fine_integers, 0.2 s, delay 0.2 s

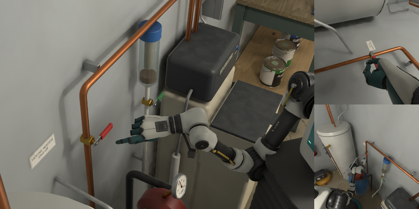R 586 -271 1054, 63 -50 -60, 78 34 53, 0, tips 33 78 94, 29 110 121, 6 41 64, -10 38 59, -22 37 55. Camera 861 698 2138, -26 -69 -68, -95 30 5
58579,-27071,105412,14177,16993,283,0,3321,7775,9430,2866,11000,12132,572,4061,6368,-956,3785,5894,-2190,3732,5475

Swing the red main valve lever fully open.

61584,-29536,106962,13378,15823,-1237,0,3320,7770,9427,2872,10938,12139,573,4063,6359,-958,3789,5886,-2115,3702,5478
